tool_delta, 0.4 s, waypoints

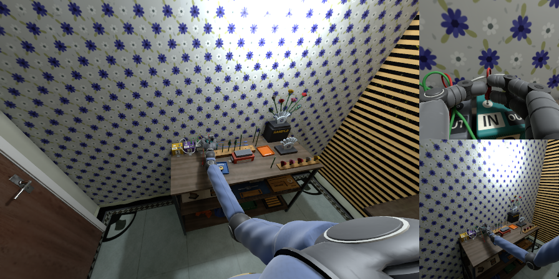R -6 784 1012, -4 7 100, 100 2 4, 1, tips 0 -15 160, 15 6 161, -15 12 161. Base. Head -20 38. Camera 900, 0 62 78, 100 0 0

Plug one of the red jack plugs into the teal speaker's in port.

R497499502500500500499t500524482i500481487m500479488
